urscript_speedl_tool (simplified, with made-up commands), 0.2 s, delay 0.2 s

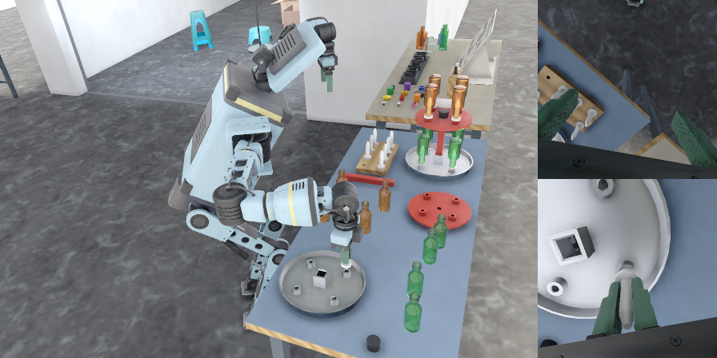R 125 913 965, 0 100 0, 45 0 89, 13. L 163 703 1767, 0 100 0, -10 0 99, 110. Base. Camera 995, -6 54 84, 99 11 0

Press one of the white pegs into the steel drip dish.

right: speedl(in_tool([-0.001, 0.005, 0.081, 0.00, 0.00, 0.00]), a=5)
right: rq_move(254)
left: speedl(in_tool([0.000, 0.000, 0.000, 0.00, 0.00, 0.00]), a=5)
left: rq_move(0)
set_base([0.000, 0.000, 0.00])
